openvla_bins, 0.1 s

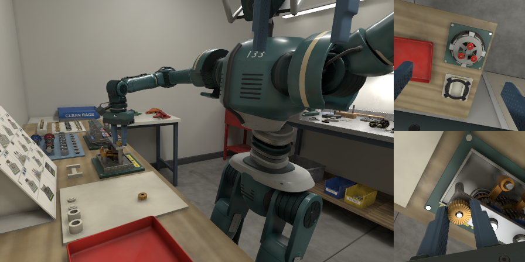R -307 41 920, -3 97 23, -97 -8 23, 27. L 128 -122 305, -3 97 23, 51 21 -83, 110. Base. Camera 379, 3 -97 -23

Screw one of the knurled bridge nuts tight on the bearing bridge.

128 128 128 128 128 128 0 128 128 128 128 128 128 255 128 128 128
